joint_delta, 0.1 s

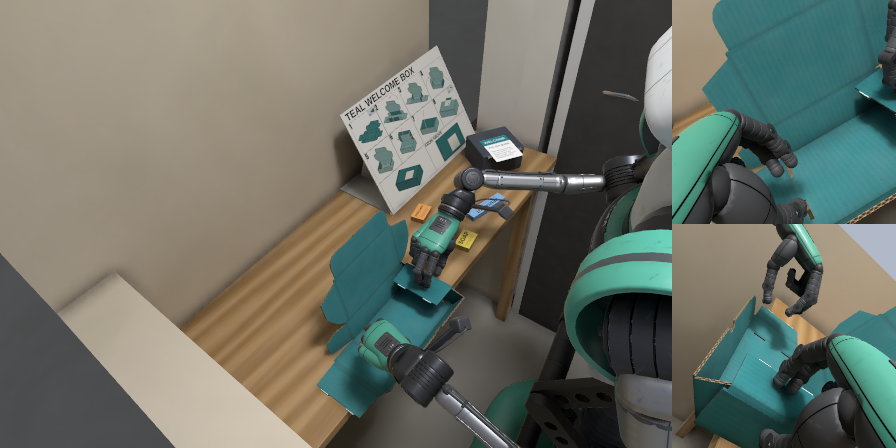R joints 14 27 -29 103 75 -64 -58, 390 -15 70, 4 33 -94, 12 94 33, 40, tips 15 20 124, 24 74 125, 7 75 126, -10 40 66, -22 39 59. L joints -23 22 4 129 40 -53 -2, 378 182 81, 14 -32 -94, -95 22 -21, 28, tips 15 -26 124, 24 -68 126, 6 -68 125, -10 -41 66, -22 -40 60. Torso joints 330. Base. Camera 108 590 910, 47 -54 -70, -82 -55 -13

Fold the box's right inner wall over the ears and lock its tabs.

R501498497496496500500501t500500500i500500500m499500500r500500500l500500500 L421414434586276485565499t500500500i500499500m500500500r500500500l500500500 T501 B500500500
